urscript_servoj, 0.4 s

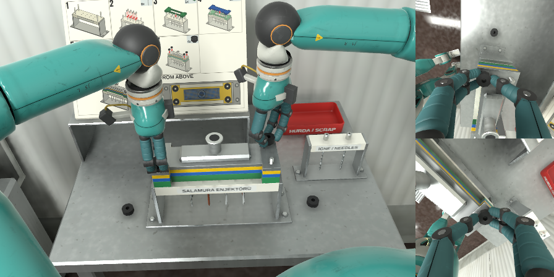R joints 115 62 -68 107 -76 97 -47, 468 -126 189, 0 0 -100, 50 -87 0, 15, tips 0 -18 145, 12 15 146, -12 14 146. L joints 131 57 -89 98 -68 86 51, 496 94 187, 0 0 -100, 96 -28 0, 15, tips 0 17 145, 12 -15 146, -12 -15 146. Torso joints 403. Base. Camera -24 165 692, 71 -24 -66, -36 -93 -5
servoj([2.0150, 1.0817, -1.1789, 1.8605, -1.3225, 1.6993, -0.8285]) # right
rq_move(224) # right
set_thumb([0.000, -0.018, 0.145]) # right
set_index([0.012, 0.015, 0.146]) # right
set_middle([-0.012, 0.014, 0.146]) # right
servoj([2.2867, 0.9959, -1.5592, 1.7070, -1.1884, 1.4925, 0.8825]) # left
rq_move(225) # left
set_thumb([0.000, 0.017, 0.145]) # left
set_index([0.012, -0.015, 0.146]) # left
set_middle([-0.012, -0.015, 0.146]) # left
set_torso([0.403])
set_base([0.000, 0.000, 0.0000])

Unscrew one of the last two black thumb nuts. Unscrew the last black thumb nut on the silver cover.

servoj([1.9651, 1.0687, -1.1039, 1.8660, -1.3464, 1.7461, -1.7703]) # right
rq_move(254) # right
set_thumb([0.000, 0.001, 0.137]) # right
set_index([0.012, 0.000, 0.140]) # right
set_middle([-0.012, 0.000, 0.140]) # right
servoj([2.3762, 0.9964, -1.6783, 1.7119, -1.1321, 1.4256, 1.8115]) # left
rq_move(255) # left
set_thumb([0.000, -0.003, 0.136]) # left
set_index([0.012, -0.001, 0.141]) # left
set_middle([-0.012, 0.000, 0.140]) # left
